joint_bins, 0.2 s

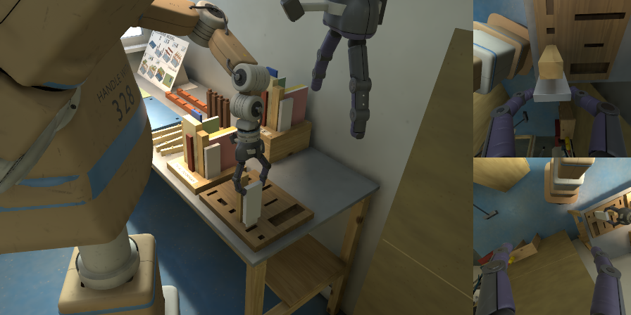R joints 136 4 -112 78 -85 48 68, 391 -122 576, 0 0 -100, 0 100 0, 126, tips 0 -74 146, 0 74 147. L joints 71 36 -108 94 -53 -17 -7, 361 232 160, 7 -13 -99, 88 48 0, 51, tips 0 34 145, 0 -33 146. Torso joints 760. Base. Camera 185 -550 779, 14 83 -55, 99 -15 1

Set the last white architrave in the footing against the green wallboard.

128 128 128 129 128 128 129 255 128 128 128 128 128 128 131 134 129 158 119 114 149 73 128 128 128 128 128 128 128 128 128 128
